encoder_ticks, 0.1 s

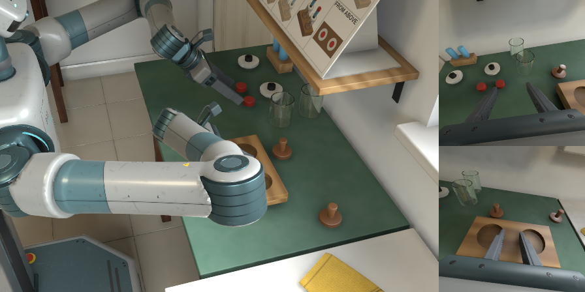R joints 105 33 -111 139 -140 88 -68, 593 -128 849, 77 0 -64, 1 -100 0, 39. L joints 91 37 -83 131 51 -96 89, 626 136 893, 70 0 -71, 0 -100 0, 80. Torso joints 519. Base. Camera 251 -992 1720, 21 72 -66, 96 -27 1
3247,2423,779,3630,459,3055,1278,39,3088,2474,1099,3539,2623,956,3064,80,519,0,0,2048

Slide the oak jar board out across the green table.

3238,2422,774,3630,446,3057,1281,29,3088,2474,1099,3539,2623,956,3064,80,519,0,0,2048
